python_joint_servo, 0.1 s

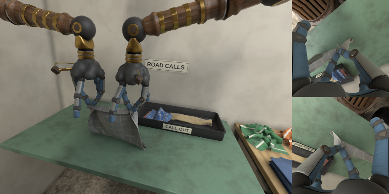R joints 27 92 -112 128 77 -72 29, 460 -19 231, 1 0 -100, 29 96 1, 0, tips 0 -8 179, 115 0 177, 0 11 180, -115 0 177. L joints 53 84 -110 136 70 -81 9, 451 169 230, 0 0 -100, -22 98 0, 0, tips 0 6 179, 116 0 177, 1 -14 179, -115 0 177. Torso joints 478. Base. Camera -42 -196 485, 90 22 -36, 26 -96 6
right.servo_j([0.474, 1.599, -1.951, 2.228, 1.343, -1.252, 0.511])
right.gripper.move(0.000)
right.move_thumb(0.000, -0.008, 0.179)
right.move_index(0.115, 0.000, 0.177)
right.move_middle(0.000, 0.011, 0.180)
right.move_ring(-0.115, 0.000, 0.177)
left.servo_j([0.916, 1.462, -1.922, 2.381, 1.228, -1.418, 0.160])
left.gripper.move(0.000)
left.move_thumb(0.000, 0.006, 0.179)
left.move_index(0.116, 0.000, 0.177)
left.move_middle(0.001, -0.014, 0.179)
left.move_ring(-0.115, 0.000, 0.177)
torso.move(0.478)
base.move(0.000, 0.000, 0.000)

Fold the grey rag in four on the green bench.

right.servo_j([0.479, 1.623, -1.915, 2.263, 1.385, -1.272, 0.596])
right.move_thumb(0.000, 0.003, 0.172)
right.move_index(0.116, 0.000, 0.177)
right.move_middle(0.000, -0.006, 0.170)
left.servo_j([0.925, 1.479, -1.883, 2.420, 1.266, -1.442, 0.205])
left.move_thumb(0.000, -0.005, 0.173)
left.move_middle(0.000, 0.003, 0.169)
torso.move(0.481)
